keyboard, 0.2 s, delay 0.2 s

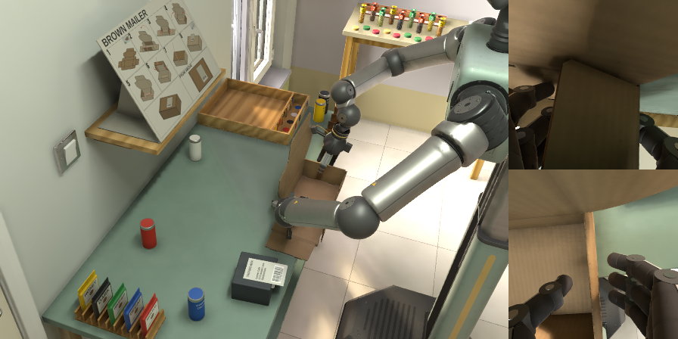R 297 1148 1446, -22 97 8, 39 1 92, 39, tips 0 -32 145, 23 24 146, 0 24 147, -23 23 146. L 181 1190 1280, 17 57 80, -98 3 19, 48, tips 0 40 144, 23 -49 145, 0 -26 146, -23 -26 146. Base. Camera 2023, 3 63 77, 100 -4 0

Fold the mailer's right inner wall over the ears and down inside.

R> d1 r11 s2 k2 e11 l3 x5 thumb 0 2 0 L> x15
